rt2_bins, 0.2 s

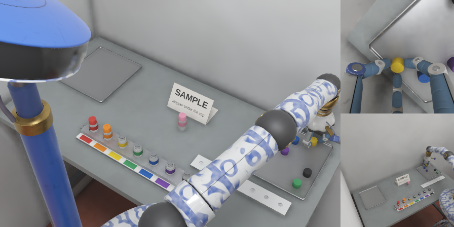R 716 -137 27, 12 -3 -99, -34 94 -6, 29, tips 0 -22 146, 19 12 145, -19 11 145. Base. Camera -327 -278 1134, 57 39 -72, 55 -83 0

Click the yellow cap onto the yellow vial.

0 128 128 127 128 128 128 214 128 125 130 131 130 130 125 130 130 128 128 128
